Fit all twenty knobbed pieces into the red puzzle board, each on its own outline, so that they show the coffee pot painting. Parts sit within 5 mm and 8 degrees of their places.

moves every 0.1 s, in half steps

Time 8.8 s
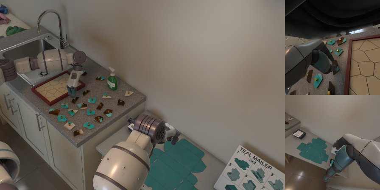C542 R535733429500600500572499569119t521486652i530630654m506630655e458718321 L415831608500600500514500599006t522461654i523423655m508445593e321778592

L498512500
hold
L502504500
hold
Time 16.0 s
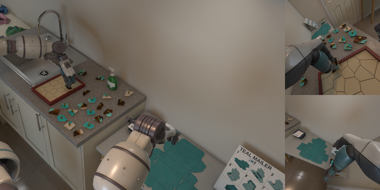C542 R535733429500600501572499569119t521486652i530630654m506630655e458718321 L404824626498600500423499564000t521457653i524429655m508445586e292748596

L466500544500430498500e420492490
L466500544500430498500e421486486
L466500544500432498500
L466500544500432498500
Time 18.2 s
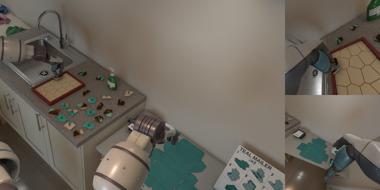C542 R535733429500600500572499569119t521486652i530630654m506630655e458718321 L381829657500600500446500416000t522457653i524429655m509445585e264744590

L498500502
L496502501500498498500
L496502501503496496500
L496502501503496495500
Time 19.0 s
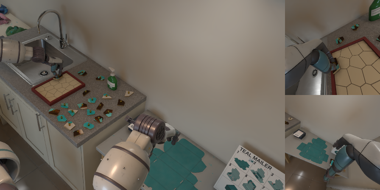C542 R535733429500600500572499569119t521486652i530630654m506630655e458718321 L380831658503600501447502415000t522457653i524429655m509445585e262745590

L500508502
L498506502
L498506502
L498506502
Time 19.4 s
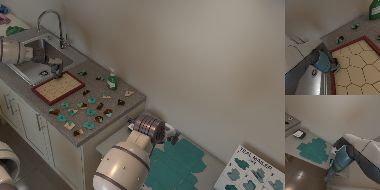C542 R535733429500600500572499569119t521486652i530630654m506630655e458718321 L380832658503600501447502415000t522457653i524429655m509445585e262745590

hold
L500502500e502494500
hold
hold
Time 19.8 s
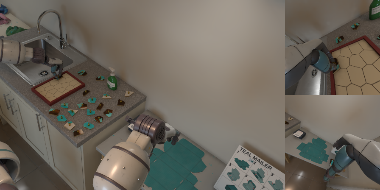C542 R535733429500600500572499569119t521486652i530630654m506630655e458718321 L380833658503600501448503415000t522457653i524429655m509445585e263745590

L498502502
Lt500496499
hold
L500502500t499498499i500502499
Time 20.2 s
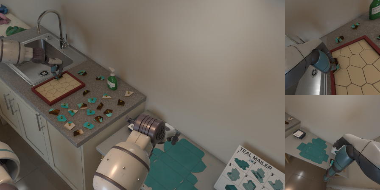C542 R535733429500600500572499569119t521486652i530630654m506630655e458718321 L380833658503600501447503415000t522457653i524429655m509445585e263745590

Lt500499500i500501500
Lt500501500i500499500
hold
Lt500501500i500499500
Lt500502500i500498500
L500498500t500505500i499495500
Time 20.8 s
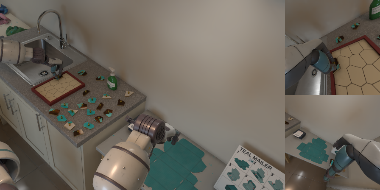C542 R535733429500600500572499569119t521486652i530630654m506630655e458718321 L380833658503600501447502415002t522459653i524427655m509445585e263745590

L500492500t500510500i499489499m500500503
L506478499t500510500i499489499
L518464493500498500500t499505500i499494500
L541464482500492500500t499500500m500500503
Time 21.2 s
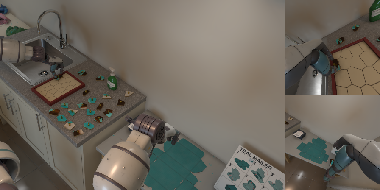C542 R535733430500600500572499569119t521486652i530630654m506630655e458718321 L381829658503600501448503415017t522468653i523417655m509445588e263744590

L570476467500486500500t500498500i500501500e554478515
L594490460500482502500t500498500m500500503e581476521
L605498458500482502500m500500503e596480522
L603506456500482502500e602490521
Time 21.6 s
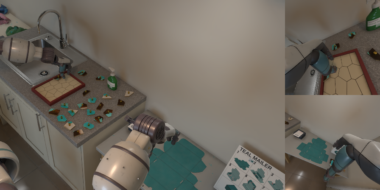C542 R535733429501600500572499569119t521486652i530630654m506630655e458717321 L398825650503600501458502409014t521466653i523417655m509446591e278740594

L601504457500482502500e605488516
L601496457500480500500
L603490458500480500500
L598510453500482502500e616496501
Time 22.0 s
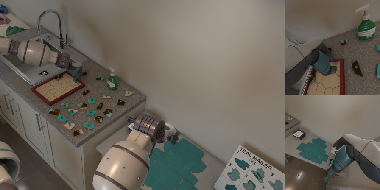C542 R535733429501600500572499569119t521486652i530630654m506630655e458717321 L419825641502600501472501404014t521466653i523417655m509446593e300738596

L601504455500482502500e615494495
L603498458500482500500e617494489
L601502455500482500500
L599502455500482502500
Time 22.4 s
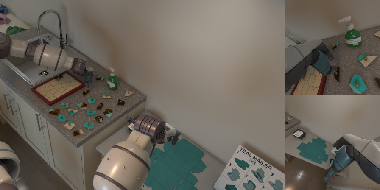C542 R536733429500600500572500569119t521486652i530630654m506630655e458717321 L440826631502600501485501401014t521466653i523417655m509446593e324738594

L599502455500480502500e620508472
L601498457500480500500e619506465
L601502457502482500500e617510459
L601502457502482500500e616516452
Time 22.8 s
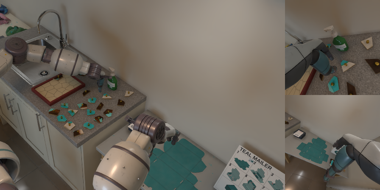C542 R535733429501600500572500569119t521486652i530630654m506630655e458717321 L461826622501600500499500400014t521466653i523417655m509446593e349740587

L601500455500482500500e615522446
L599502455500482500500e615524438
L599504457500482500500e617526428
L592508462502482500500
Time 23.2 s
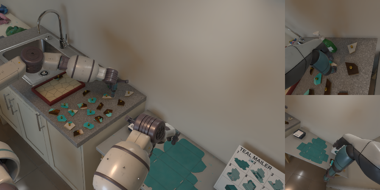C542 R535733429501600500572500569119t521486652i530630654m506630655e458717321 L482826613501600500512500401014t521466653i523417655m509446593e373745573

L574524466502486500500
L552530478502490500500
L526532491
L509524498
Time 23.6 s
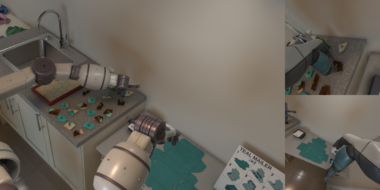C542 R536734429500600500572500569119t521486652i530630654m506630655e458718321 L494831607500600500520500402014t521466653i523417655m509446593e387753561

L500514500
L500506502
hold
hold
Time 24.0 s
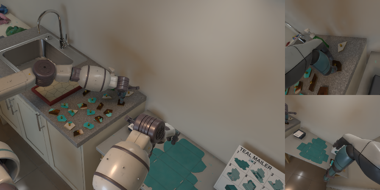C542 R535733429501600500572499569119t521486652i530630654m506630655e458718321 L494833607500600500520500402014t521466653i523417655m509446593e388754561

hold
hold
hold
hold
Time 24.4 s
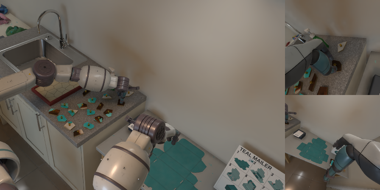C542 R535733429500600500572499569119t521486652i530630654m506630655e458718321 L494834607500600500520500402014t521466653i523417655m509446593e388754561

L499500496t500499500
L499502494500498500500t500496500i500504500
L499504496t500496500
L499506496t500496500i500504500
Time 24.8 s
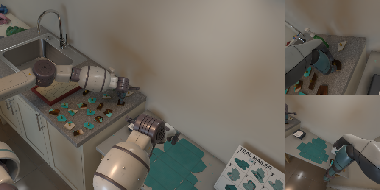C542 R535733429500600500572499569119t521486652i530630654m506630655e458718321 L494834607500600500521500402009t522463653i523421655m509446593e388754561

L500512498t500496500i501504500
L500516500t500496500i501504500
L500514500t500496500i501504500
L500508500t499496500i500504500
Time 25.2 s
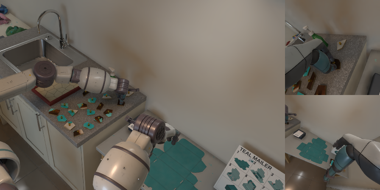C542 R535733429500600500572499569119t521486652i530630654m506630655e458718321 L494837606500600500521500402002t522458653i524425655m509446593e388756561

L500504500t500496500i500504500
Lt500496500i500504500
Lt500499500i500501500
Lt500498499i500503499m500500498
L500494500m500501496
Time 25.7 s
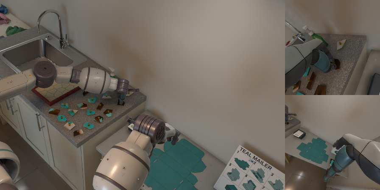C542 R535733429500600500572499569119t521486652i530630654m506630655e458718321 L494837606500600500521500402000t521456653i524427655m509445592e388756561

L500484500t500495499i501505499e496482501
L495462503500504500500m500500496
L484448507500510500500
L457448520500528500500m500499497
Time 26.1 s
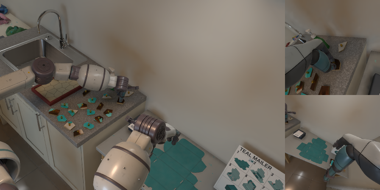C542 R536734429500600500572499569119t521486652i530630654m506630655e458718321 L493830607500600501518501402000t521456653i524428655m509446587e385751564

L430460531498546500500t501496499e383442590
L407476544498558500500e353448598
L396488548498564500500e342466592
L392498549498566500500e336482581
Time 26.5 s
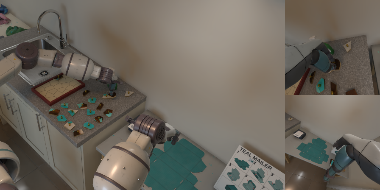C542 R535733429500600501572499569119t521486652i530630654m506630655e458718321 L476825615500600501479501402000t521456653i524428655m509445586e358741582

L394500550496564499500e340492565
L397500554496562499500e347500550
L400498559498562498500e355506538
L399502563498560498500e366512527
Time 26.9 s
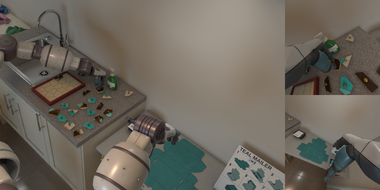C542 R535733429500600501572499569119t521486652i530630654m506630655e458718321 L454825626500600501438500421000t521456653i524428655m509445586e327740594

L401500565498558500500e380516518
L407500563498554500500e398522512
L416498558498550498500e415526507
L422502553498548500500e428528502
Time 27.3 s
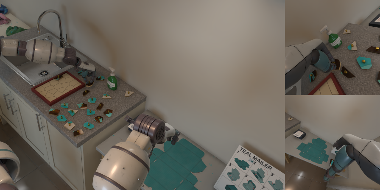C542 R535733429500600501572499569119t521486652i530630654m506630655e458718321 L435825639500600500413500451000t521456653i524428655m509445586e305743597

L424500554498546500500e442548502
L426500552498546500500e449564500
L419504555498550500500e460578498
L415498558500554500500e471572494
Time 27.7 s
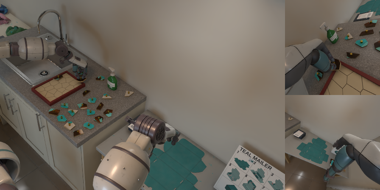C542 R535733429500600501572499569119t521486652i530630654m506630655e458718321 L420824649500600500401500484000t521456653i524428655m509445586e294755597

L406502558500558500500
L402506559498560502500
L411506555498556502500
L427512546500548502500
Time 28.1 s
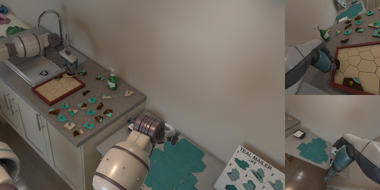C542 R535733429501600500572499569119t521486652i530630654m506630655e458718321 L400824662500600500403500525000t521456653i524428655m509445586e294764596

L451518531500536502500
L472522517500520502500
L489522506499508504500
L495516503
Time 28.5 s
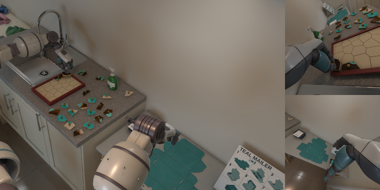C542 R535733429500600500572499569119t521486652i530630654m506630655e458718321 L393829666500600500409500541000t521456653i524428655m509445586e300766596

hold
L500502500
hold
hold
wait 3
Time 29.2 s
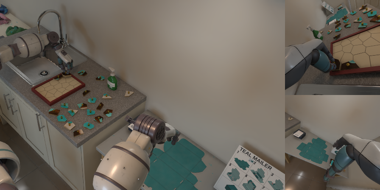C542 R535733429500600500572499569119t521486652i530630654m506630655e458718321 L393829666499600500409499541000t521456653i524428655m509445586e301767596

L500500498498496498500
L500502498497492495500e485498501
L498502500497490495500
L498502500497492495500
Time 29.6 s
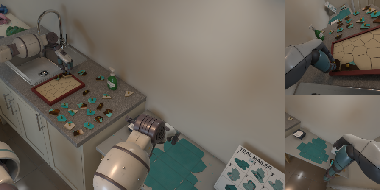C542 R535733429500600500572499569119t521486652i530630654m506630655e458718321 L393830666502600498407502537000t521456653i524428655m509445586e299766596

L500504500
L502506500
L502508500
L500510502
